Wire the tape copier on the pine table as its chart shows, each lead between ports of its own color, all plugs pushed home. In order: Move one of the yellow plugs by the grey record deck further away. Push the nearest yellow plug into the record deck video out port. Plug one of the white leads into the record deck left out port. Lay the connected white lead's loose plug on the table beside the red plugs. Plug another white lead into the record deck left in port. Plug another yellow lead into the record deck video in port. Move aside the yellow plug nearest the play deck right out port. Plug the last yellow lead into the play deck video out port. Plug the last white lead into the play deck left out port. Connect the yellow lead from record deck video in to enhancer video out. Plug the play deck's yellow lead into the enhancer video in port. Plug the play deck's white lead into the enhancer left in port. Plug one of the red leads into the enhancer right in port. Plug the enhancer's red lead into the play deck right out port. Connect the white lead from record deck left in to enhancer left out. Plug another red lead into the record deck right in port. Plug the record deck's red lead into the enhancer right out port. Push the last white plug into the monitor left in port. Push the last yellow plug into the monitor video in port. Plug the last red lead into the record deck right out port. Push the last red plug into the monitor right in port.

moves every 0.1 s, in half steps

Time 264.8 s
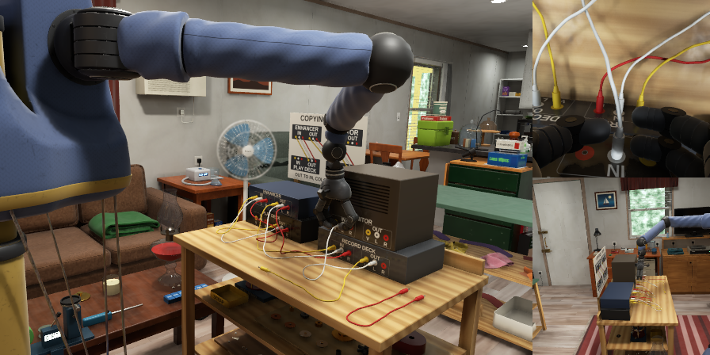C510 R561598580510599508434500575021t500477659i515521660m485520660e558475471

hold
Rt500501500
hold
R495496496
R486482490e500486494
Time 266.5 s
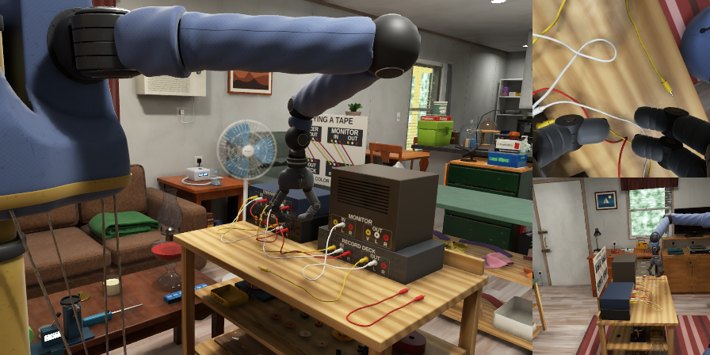C510 R523588562500600505402501479022t500477658i515522660m485521660e558468463

R432506475496436501500
R434530476496440499500
R442550478496448499500
R457576485496464499500e500530527
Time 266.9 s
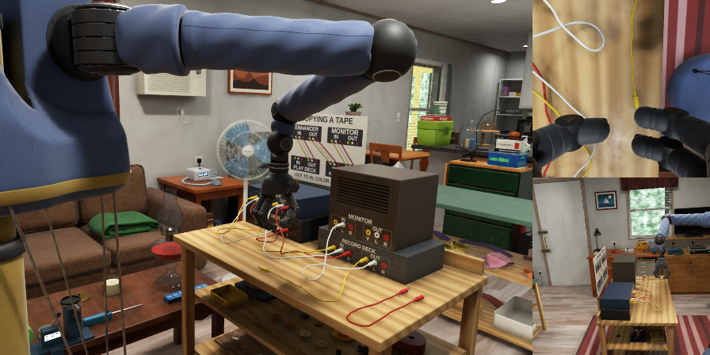C510 R510592558499600502418501442022t500477658i515522660m485521660e558471468

R470594489498480499500e499540525
R479598494500488500500e499546518
R481594492500490500500e498550514
R487568494
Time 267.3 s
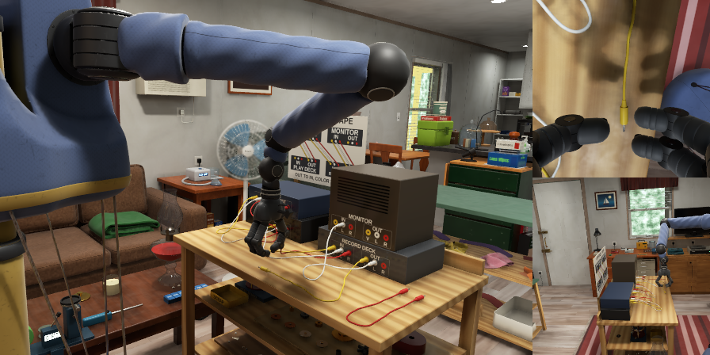C510 R505612556499600500429500430022t500477658i515522660m485521660e558481474

R489548495501496498500
R492528498
hold
hold
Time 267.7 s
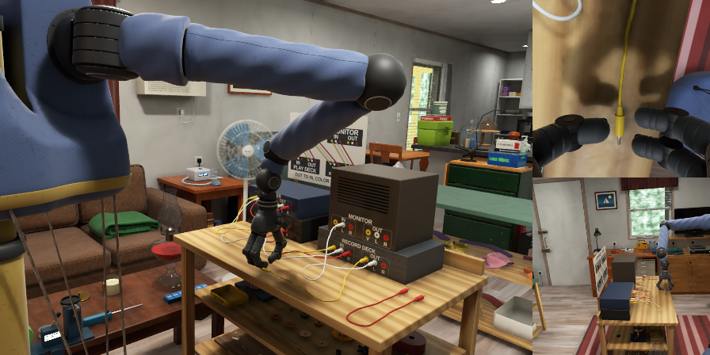C510 R503620555500600500431500428022t500477658i515522660m485521660e557485476

hold
hold
R498510499500496500500
R499520502500494500500
R499524502500496500500
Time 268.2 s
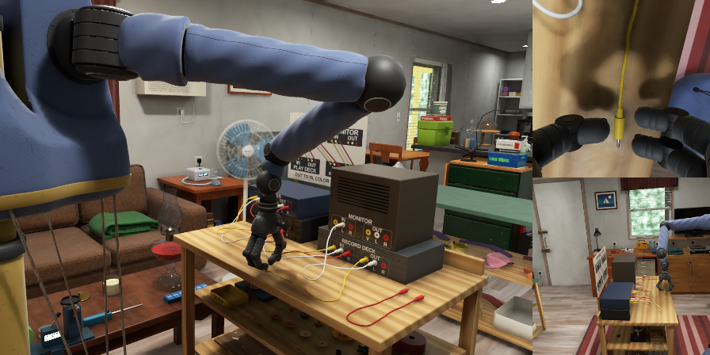C510 R503622555500600500432500427022t500477658i515522660m485521660e557486476

R499524502500498500500t500504500i500496500m500496500
R498520499t500505500i500495500m500495500
R496514499i500495500m500495500
Rt500503500i500495500m500495500
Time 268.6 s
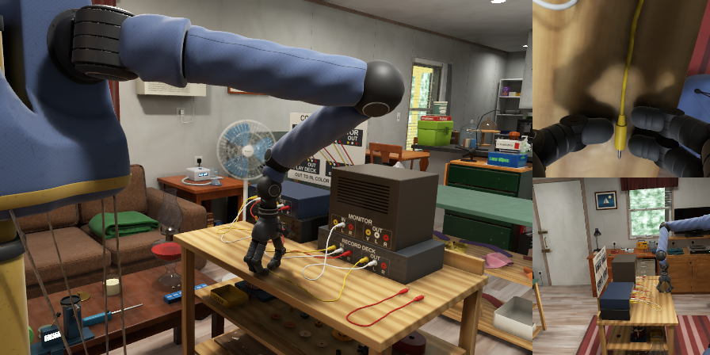C510 R503627555500600500433500426013t500482658i515517660m485517660e557488477

Rt500503500i500495500m500495500
Rt500503500i500495500m500495500
Rt500504500i500495500m500495500
Rt500499500i500495500m500501500
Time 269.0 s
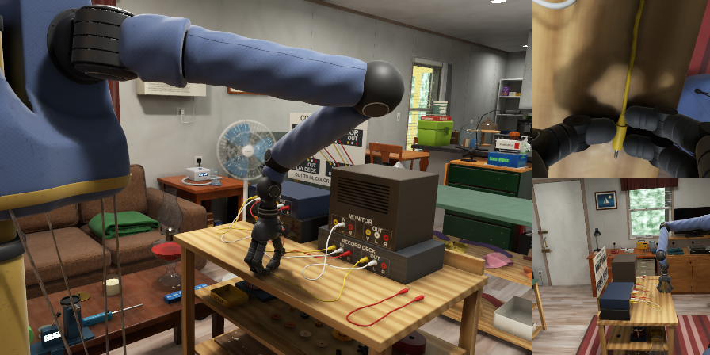C510 R503626555500600500433500426006t500484659i515512660m485512660e557488477

Rt500501499i500499499m500498499
Rt500504498i500497498m500496498
hold
Ri500498499
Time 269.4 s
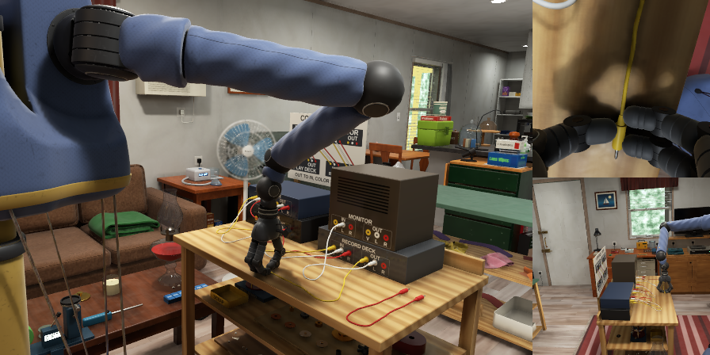C510 R503627555500600500433500426005t500484659i515511660m485512660e557488477

R498502499
R498500499t500504498i500497499
R498486499t500506497i500495498m500494498
R499468502t500508496i500494497m500493497
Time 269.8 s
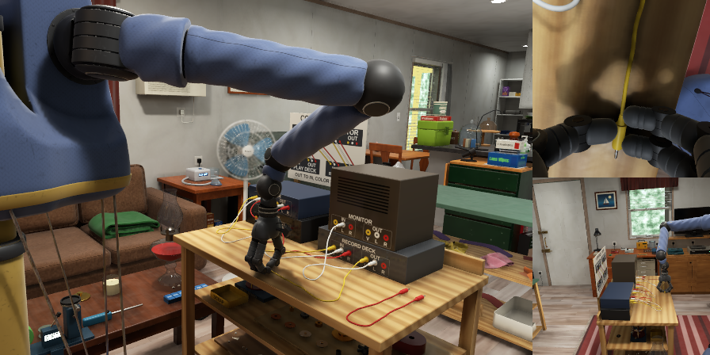C510 R504624555500600500433500426004t500485659i515511660m485511660e557488477

R503442503501502498500e506462481
R507424504501504498500t500507496m500494497e506448479
R510408507501506498500t500504498i500497498m500496498e505442476
R512402510500508500500i500497499m500497499e503442476
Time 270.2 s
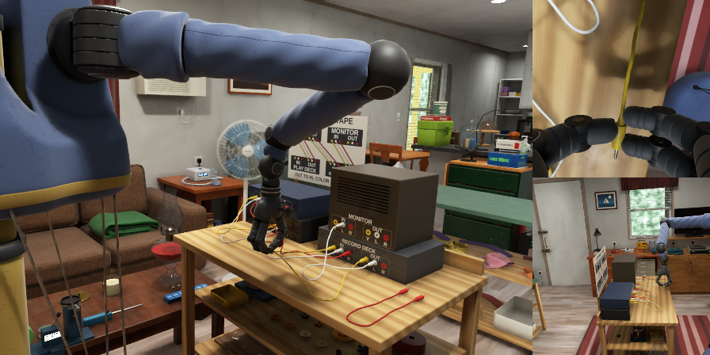C510 R506607556501600501431502428004t500485659i515511660m485511660e558479473

R517400512501510498500e504442474
R523406513501516496500
R535428521504534493500
R548458527507552490500m500496498
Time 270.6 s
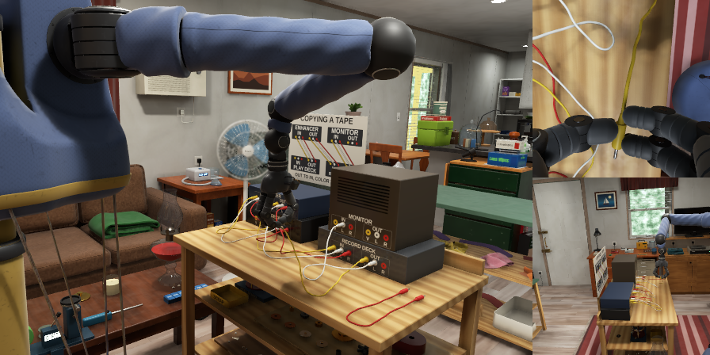C510 R513589560505600504418506443003t500485659i515511660m485511661e558469469

R553484531508562488500e500484508
R553496533507564485500t500505497i500496497m500495497e499480529
R551500532505562483500e497466549
R551500532504562480500t500506496i500495497m500494497e496460561
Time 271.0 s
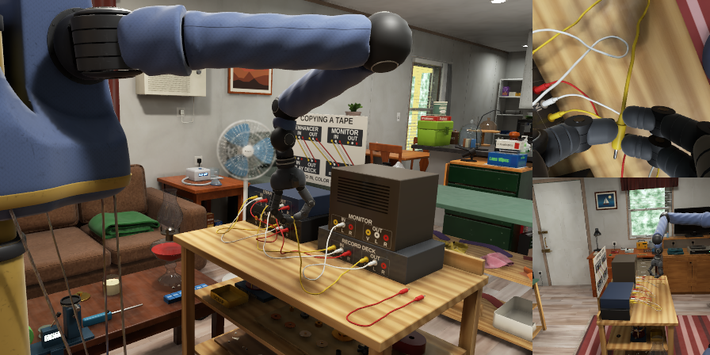C510 R525588567517598504403518486003t500485659i515510660m485511660e558464475

R551498532502564480500e491448583
R551500530500564481500t500507496i500494497e487458588
R551498532497562482500e480456599
R551502530495562482500t500508496m500493497e473456609
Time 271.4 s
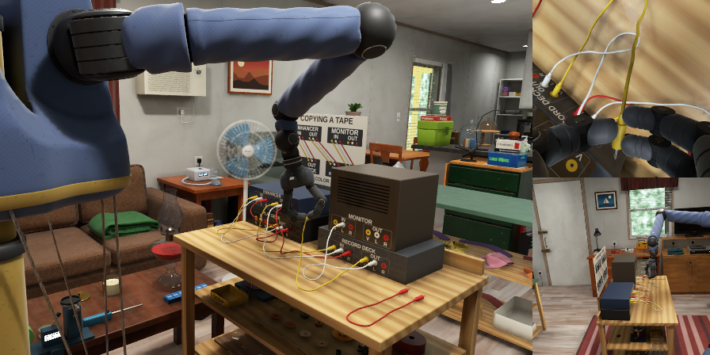C510 R537589574529595492410530531003t500485659i515510660m485511660e555456494

R554498535493564481500e465448619
R556506536493562483500e466474611
R556520536491552489500e472510592
R551536532490538493500
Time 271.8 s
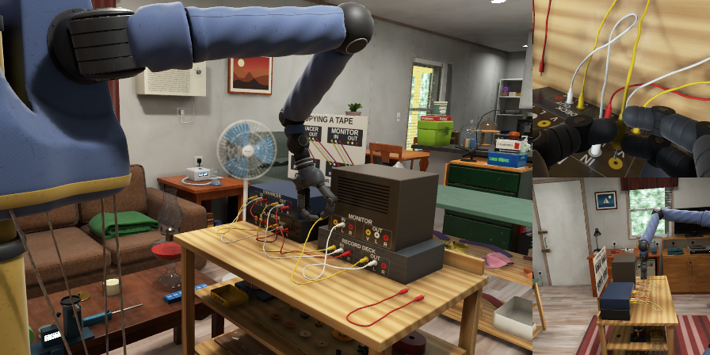C510 R550591581531591473434541563003t500486659i515510660m485511660e548451517

R537540524493522496500
R521534515496508499500
R505520504
hold
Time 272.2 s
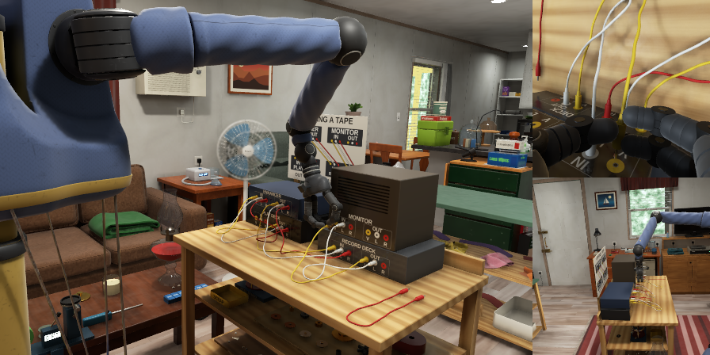C510 R554597583529590468438543566003t500486659i515510660m485511660e546457524

hold
R497500501
hold
R499500504
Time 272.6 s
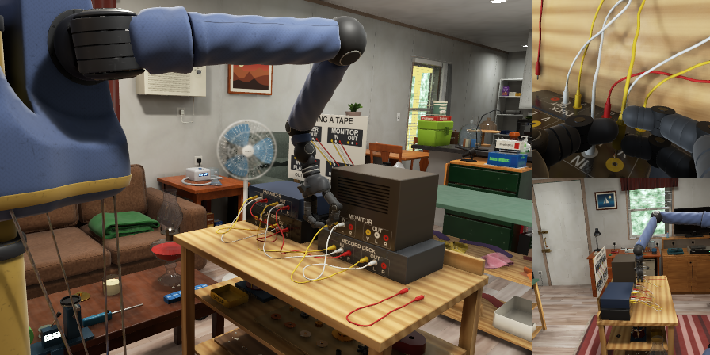C510 R554597584530590469438543566003t500486659i515510660m485511660e546457525

R499498504502500501500
R502498507
R505498506
R505498506
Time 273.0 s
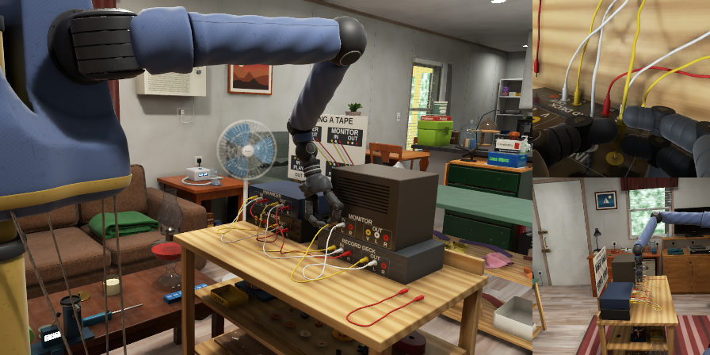C510 R555597585529591470438542566003t500486659i515510660m485511660e546457524

R503496505501498498500
R499496504503498497500
R499494504504498495500
R499494504
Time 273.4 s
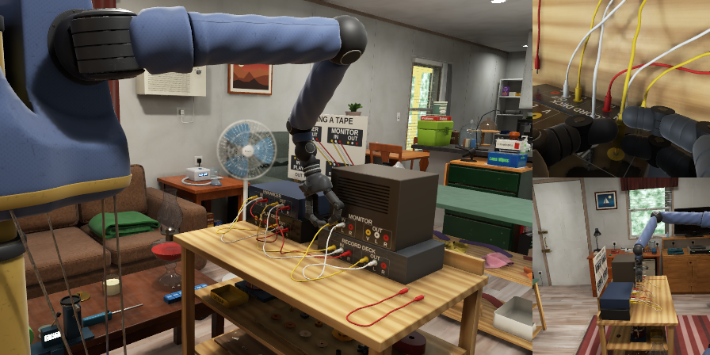C510 R556597586531590471438542566003t500485659i515510660m485511661e546457524

R503494505
R506496508501498498500
R506496508t500509494
hold
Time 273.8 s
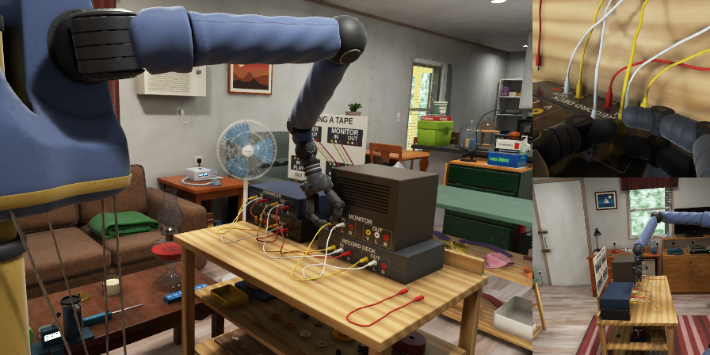C510 R557596586532590471438543565003t500485659i515510660m485511661e546456524

hold
hold
R497498501t500505497i500497499m500496498
R496500501503500499500t500501500i500499500m500499500
R493504496503500497500t500499500i500501500m500501500
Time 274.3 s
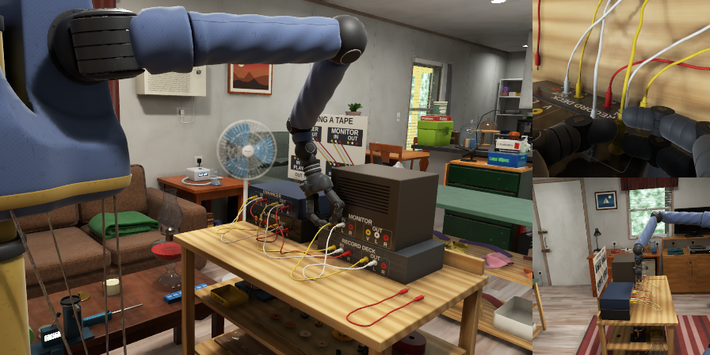C510 R556596586532590472438543566003t500485660i515510660m485511661e546456524

R492508491504500495500t500497500i500503500m500503500
R493510489504500495500t500496500i500504500m500505500
R493512489506500495500t500495500i500506500m500506500
Rt500497499m500504499
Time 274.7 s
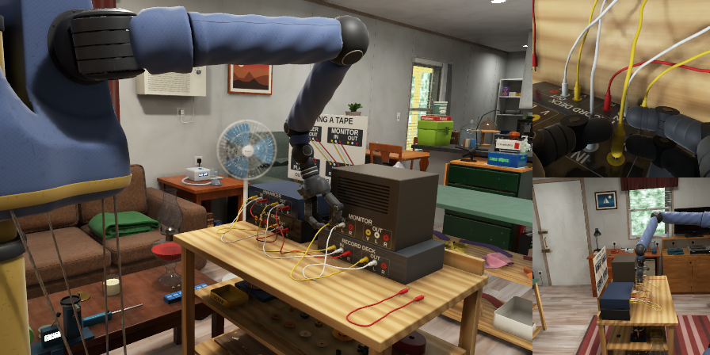C510 R556598585536590475439542567013t500480660i515515660m485516661e547457522

Rt500500499
Rm500500499
Rt500507500i500495500m500495500
Rt500506500
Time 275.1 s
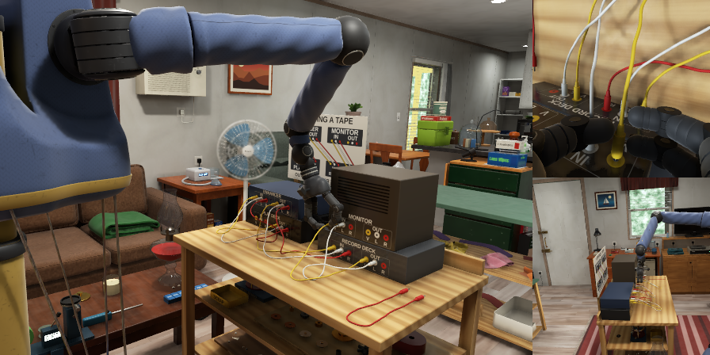C510 R555598585536590476439542567012t500482659i515516660m485516660e547457522

Rt500505500i500495500m500495500
Rt500498500i500495500m500500499
Rt500498499i500494499m500500499
Ri500494499
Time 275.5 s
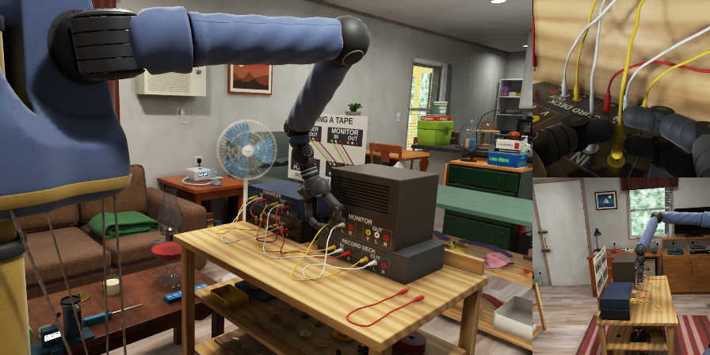C510 R555598585536590476439542567007t500482659i515509660m485514660e547457522

Ri500494499
Ri500495499
Rt500504499i500498499m500498500
Rt500509496i500495497m500494498
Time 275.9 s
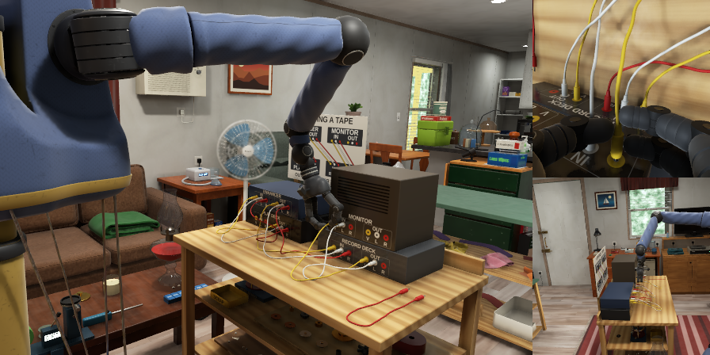C510 R555598585536590476439542567005t500482659i515507661m485513660e547457522

Rt500514493i500491494m500491495
Rt500515492i500489493m500490495
hold
Rm500490495
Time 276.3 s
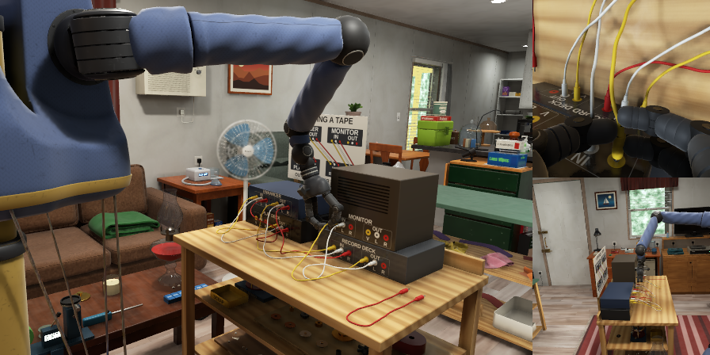C510 R556598584536590476439542567001t500485658i515505659m485512659e547457521

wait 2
R501500503
R506498508
R509496511
R512496514
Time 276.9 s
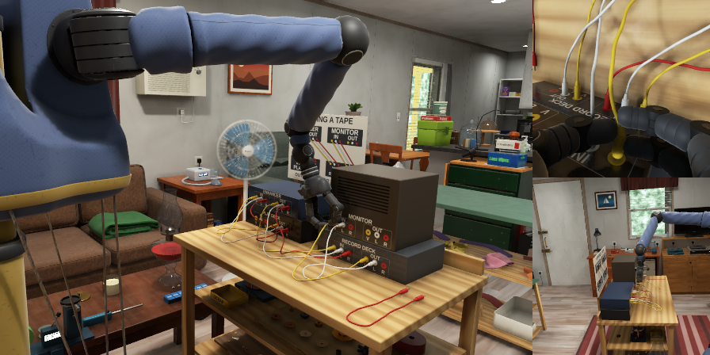C510 R556598585536590475439542567001t500485658i515505659m485512660e547457522

R515498513e494492513
R510500509e495492511
R508498509501500498500e499500504
hold
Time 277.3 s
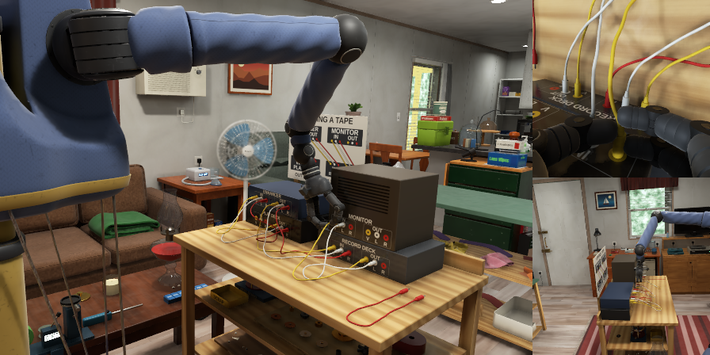C510 R557598586536590475439543567001t500485658i515505659m485512660e547457523

hold
R501498504
R496498501
R496498499t500508495i500497497m500494497
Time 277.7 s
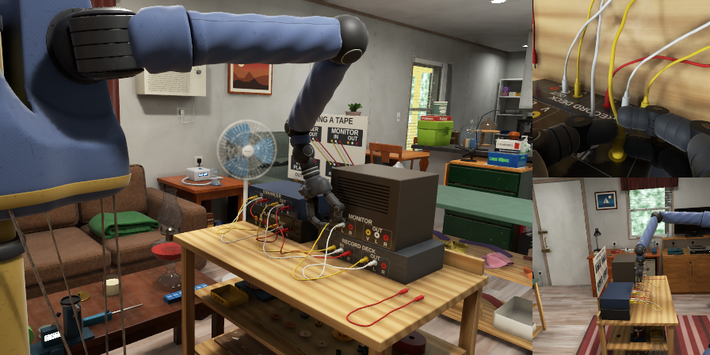C510 R557598585536590476440542567001t500485658i515505659m485512660e547457523

R496498499t500499499i500508500m500502499
Rt500493500i500515501m500508500
Rt500492501i500515501m500509501
Rt500493501m500507501
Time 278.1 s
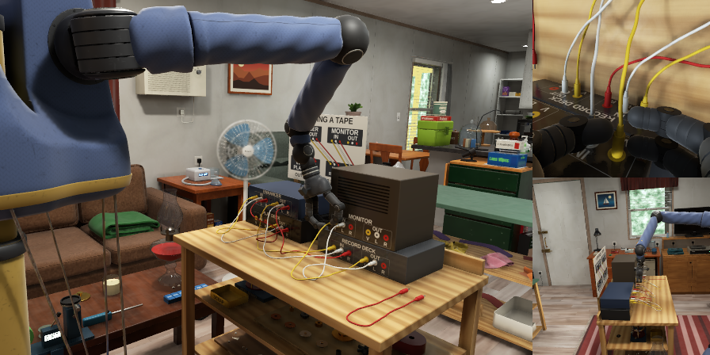C510 R557598586536590476440542567016t500480658i515518660m485519660e547457522

Rt500497500i500504500
Rm500501500
hold
Rt500501500
R494496498
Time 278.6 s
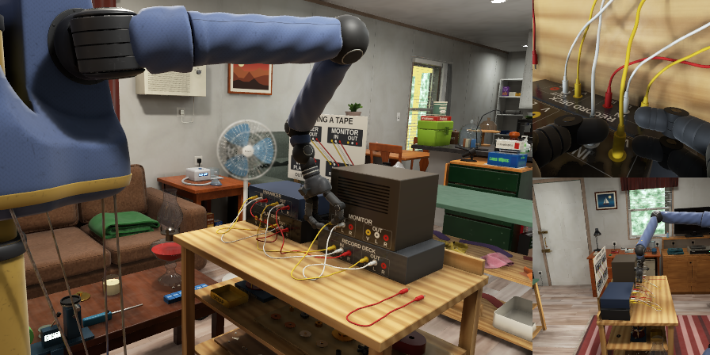C510 R557598585536590476440542567023t500477658i515522660m485522660e547457522

R483482495
R476466490
R492448472501502503500
R516442448503502505500e522460423
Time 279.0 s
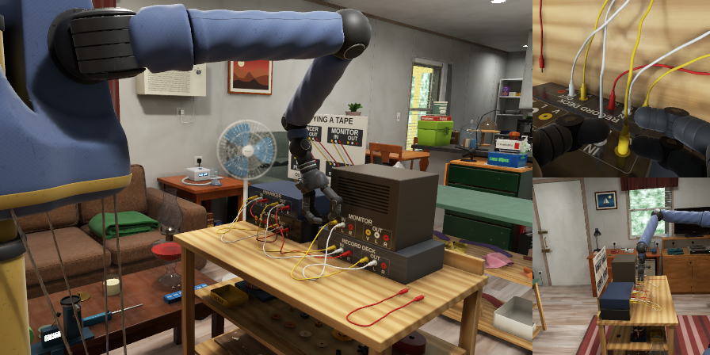C510 R554591583536590476440542568022t500477658i515522660m485522660e548452518

R541456427506504508500e529468392
R556476419509504513500e530486375
R562490414510504516500e527498364
R562496414510506516500e522506362
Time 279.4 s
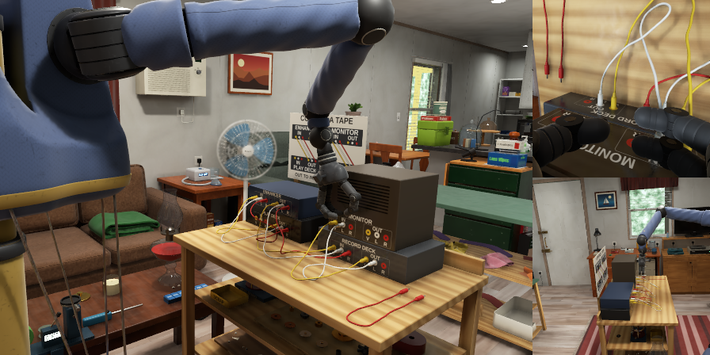C510 R565585566527594480438533571022t500477658i515522660m485522660e554448492

R561498416510506514500e515510362
R562500414510504514500e508514371
R562500414512504514500e502512373
R562500414512504514500
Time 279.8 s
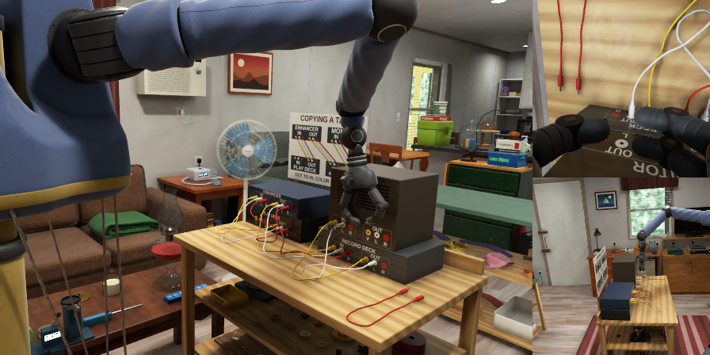C510 R577585550517597486438522575022t500477658i515522660m485522660e556450464

R562502414512504514500
R561510418510504514500e491534401
R550534434507504511500e493550427
R534558450506504508500e497548461
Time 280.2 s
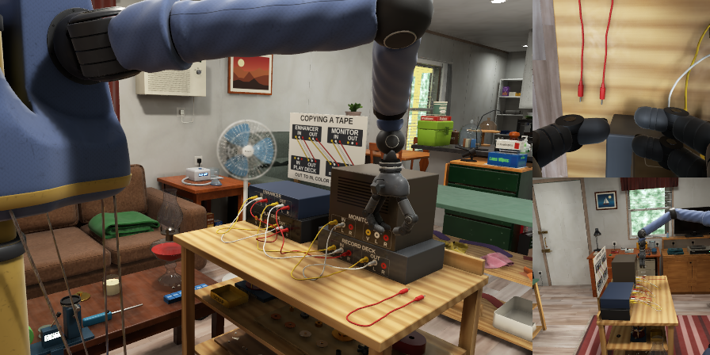C510 R592588532505600495439508579022t500477658i515522660m485522660e555458443

R523580465e500536485
R515592478504500501500e503536503
R512598481e505538512
R510596482e505540518
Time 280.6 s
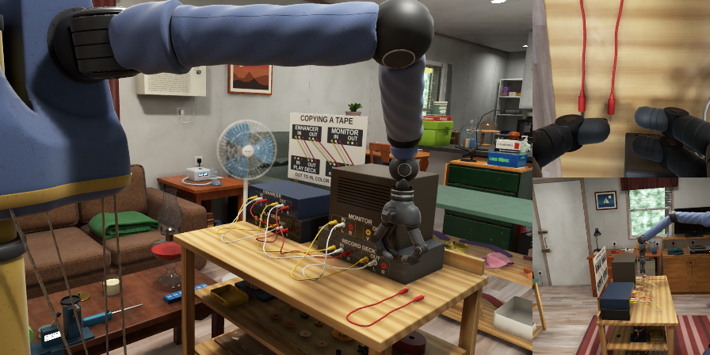C510 R596607525502600496439504579022t500477658i515522660m485522660e555466443

R507580485503500499500e502540513
R504558489e500542500
R502530494e499532496
hold
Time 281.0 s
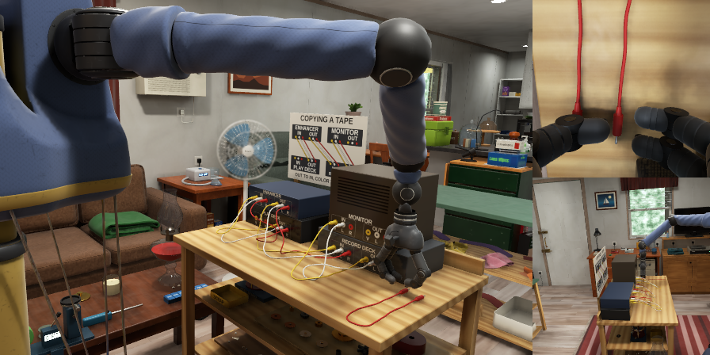C510 R598620523502600497439504579022t500477658i515522660m485522660e555474444

R497498501
hold
R496502499
R497508501500502500500
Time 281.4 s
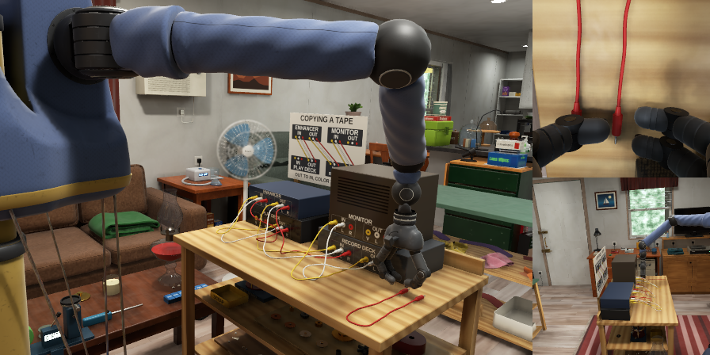C510 R598620523502600497439503579022t500477658i515522660m485522660e555474443

R497516501500504500500
R497522501500504500500
R497524501t500501500i500499500m500498500
R497520501500502500500t500504500i500495500m500495500
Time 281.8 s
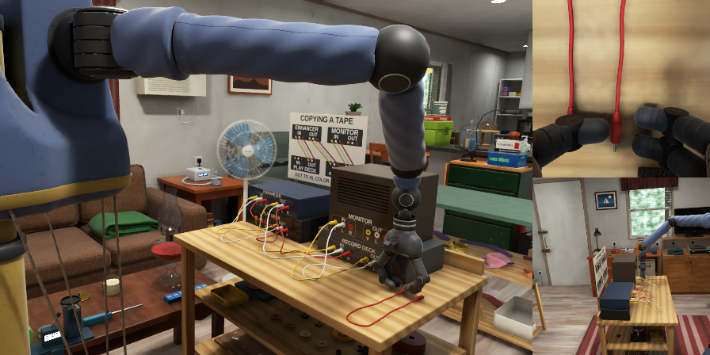C510 R598624523502600497441503581022t500477658i515522660m485522660e556476445

R496514499t500504500m500495500
R496508499t500504500i500495500m500495500
R498502499t500503500i500495500m500495500
Rt500503500i500495500m500495500
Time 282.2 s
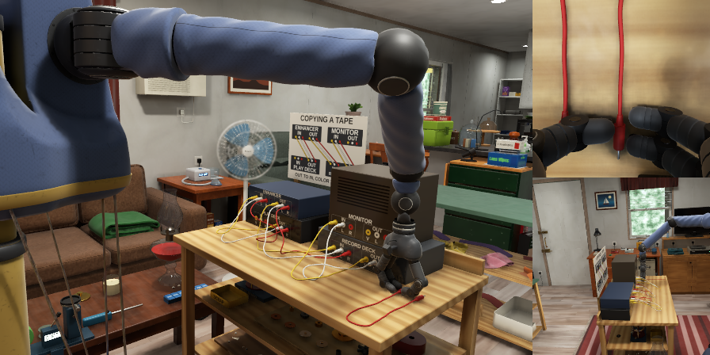C510 R598627523502600497442503581011t500482658i515516660m485515660e556477446

Rt500503500i500495500m500495500
Rt500499500i500495500m500500501
Ri500495500m500501500
Rt500501500i500500499m500499500
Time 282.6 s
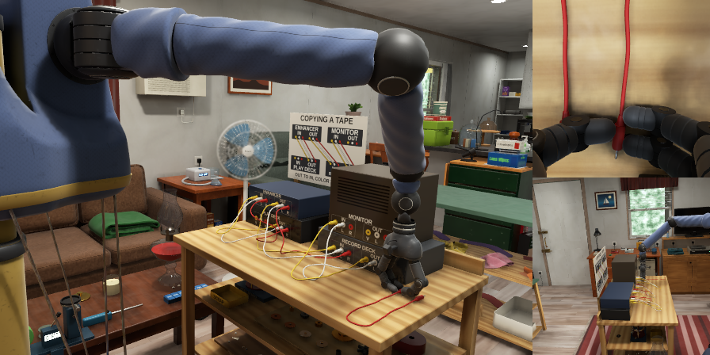C510 R598627523502600497442503581007t500482659i515510660m485513660e556477446

Rt500504499i500500499m500497499
Ri500500499
Rm500497499
Ri500498499
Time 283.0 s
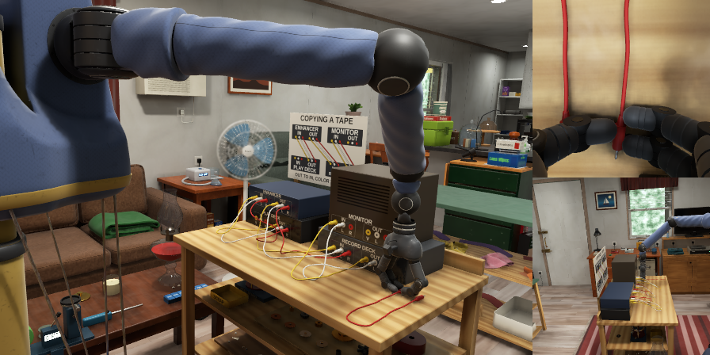C510 R598627523502600497442503581005t500484658i515511660m485512660e556477446

R496490499t500503498
R496474501
R492452504502500501500m500497499
R488432511504498501500t500503499
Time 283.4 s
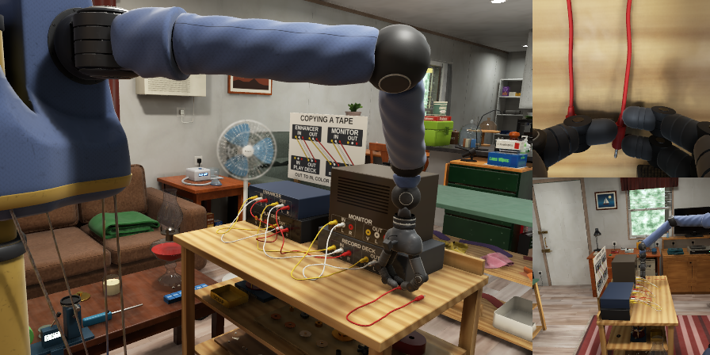C510 R598621524502600498442503581004t500485658i515510659m485511660e555475443

R476434522510496507500t500504498i500497499e497472476
R465452533519494514500m500496498
R460474540526492518500t500505498i500496499m500495498
R460494540530492520500
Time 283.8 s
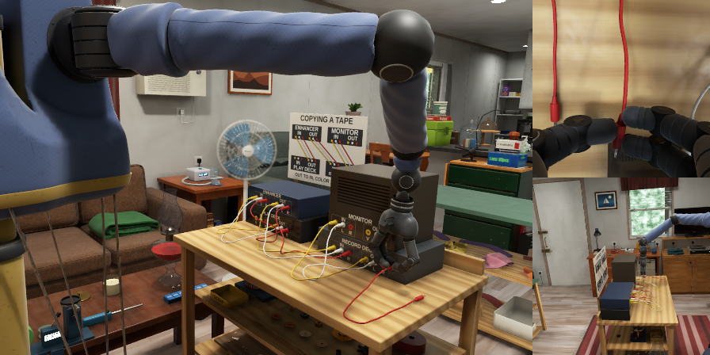C510 R591611530494599510439488578003t500485658i515510660m485511660e554472436

R462502541531492520500t500506497i500496498m500494498
R460504540529492521500t500507496i500495497m500494497
R469518539526492518500
R479538540521494515500t500508496i500494497m500493497
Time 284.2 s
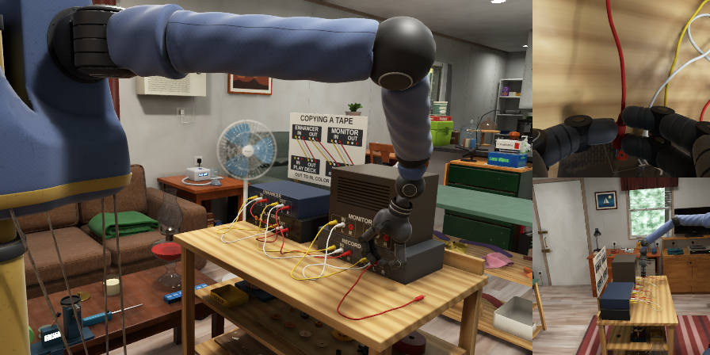C510 R584612539479594528438465570003t500485659i515510660m485511660e553476433

R494544532512496510500
R509534524505498506500
R510518514
R503506503e504498514
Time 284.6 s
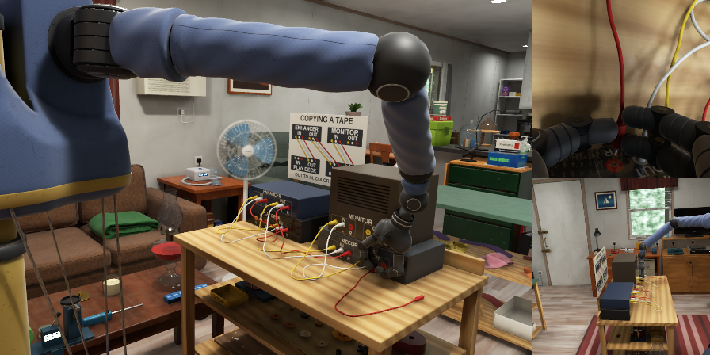C510 R585619545473591532439458567003t500485659i515510660m485511661e554480439

hold
hold
hold
hold
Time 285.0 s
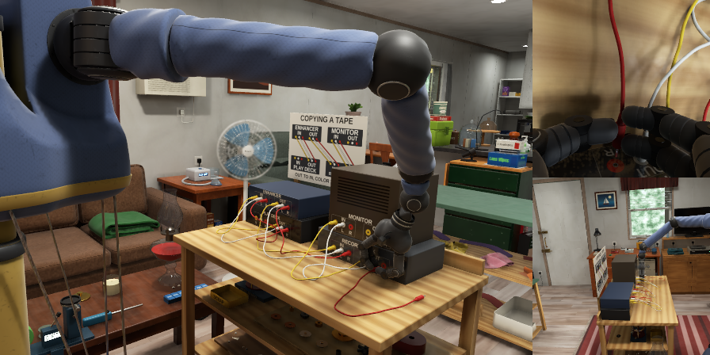C510 R585619545474591532439458567003t500485659i515510660m485511661e554479439

R499500502
R501496503503502499500
R503494503
R505496504
